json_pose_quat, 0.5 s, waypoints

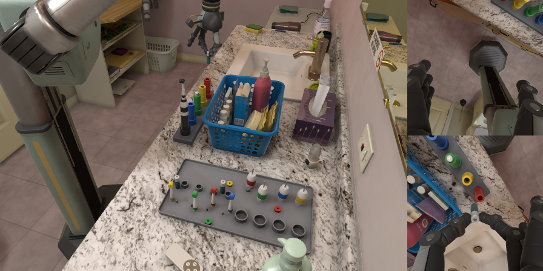R 514 87 234, -4 3 -100, -59 81 4, 9, tips 0 -14 144, 23 87 141, 0 12 146, -23 78 145. L 300 209 345, 0 0 -100, 0 -100 0, 126, tips 0 76 145, 23 -74 147, 0 -74 147, -23 -74 147. Base. Camera 433 -914 670, 5 76 -64, 100 -6 0
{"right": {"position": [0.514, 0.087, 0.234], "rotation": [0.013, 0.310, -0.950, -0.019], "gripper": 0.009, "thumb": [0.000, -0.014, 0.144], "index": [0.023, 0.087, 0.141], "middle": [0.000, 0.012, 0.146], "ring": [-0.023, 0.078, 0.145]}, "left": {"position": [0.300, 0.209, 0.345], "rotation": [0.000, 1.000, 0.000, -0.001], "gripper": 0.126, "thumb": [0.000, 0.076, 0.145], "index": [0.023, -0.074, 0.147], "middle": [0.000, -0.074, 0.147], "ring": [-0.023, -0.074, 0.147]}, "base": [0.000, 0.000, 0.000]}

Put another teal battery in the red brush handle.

{"right": {"position": [0.513, 0.112, 0.165], "rotation": [0.011, 0.317, -0.948, -0.021], "gripper": 0.000, "thumb": [0.000, -0.004, 0.140], "middle": [0.000, -0.004, 0.139]}, "left": {"position": [0.301, 0.207, 0.345]}}
